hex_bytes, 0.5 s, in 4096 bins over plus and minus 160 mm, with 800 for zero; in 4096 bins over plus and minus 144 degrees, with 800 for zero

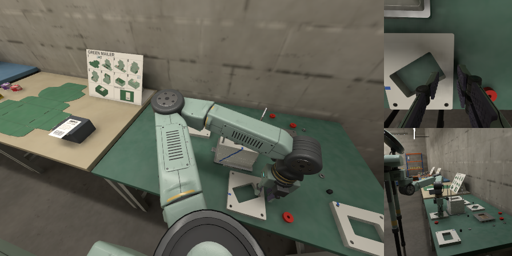R 262 523 185, 0 100 0, 96 0 -27, 31. Base. Camera 569, 0 71 70, 100 0 0

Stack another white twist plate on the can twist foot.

7F3801914800800800BDA800800800
